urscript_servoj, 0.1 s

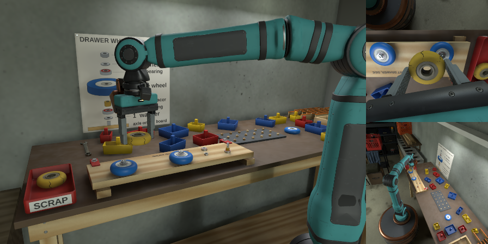R joints -45 -7 103 0 84 42, 432 371 136, 0 0 -100, -6 100 0, 74. Base. Camera -185 670 345, 78 -58 -24, -59 -80 1
servoj([-0.7874, -0.1202, 1.7990, -0.0050, 1.4634, 0.7302])
rq_move(83)
set_base([0.000, 0.000, 0.0000])

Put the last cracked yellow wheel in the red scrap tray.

servoj([-0.8519, -0.0257, 1.7051, 0.0015, 1.4576, 0.6148])
rq_move(106)
set_base([0.000, 0.000, 0.0003])
